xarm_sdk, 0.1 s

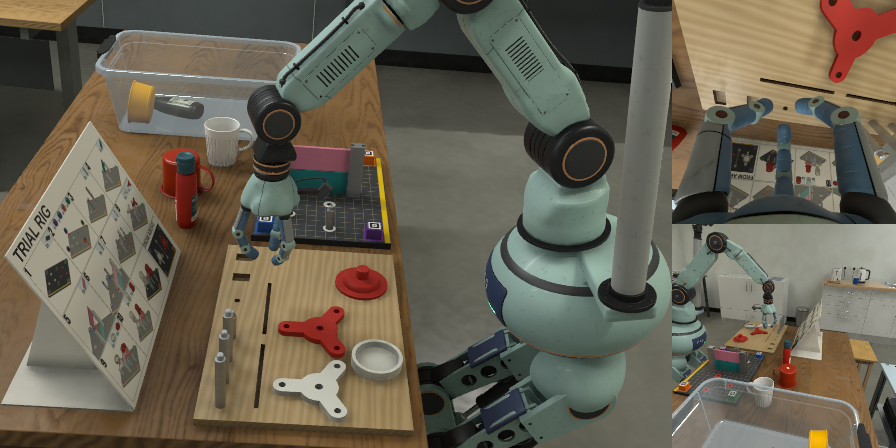R 466 113 114, 0 0 -100, 33 94 0, 30, tips 0 -23 146, 20 12 146, -20 12 146. Base. Camera 416 1236 862, -5 -85 -52, -100 0 8
arm.set_servo_cartesian([466.4, 113.0, 114.1, -179.9, 0.0, 160.7])
arm.set_gripper_position(181)
arm.move_thumb(0.0, -22.9, 146.4)
arm.move_index(19.9, 11.7, 146.5)
arm.move_middle(-20.3, 11.7, 146.3)
base.move(0.0, 0.0, 0.0)

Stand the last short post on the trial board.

arm.set_servo_cartesian([488.4, 163.6, 111.4, -180.4, 0.0, 163.2])
arm.move_thumb(0.0, -23.2, 146.0)
arm.move_index(19.6, 11.6, 146.4)
arm.move_middle(-20.3, 11.8, 146.2)
base.move(-0.2, -0.2, 0.0)
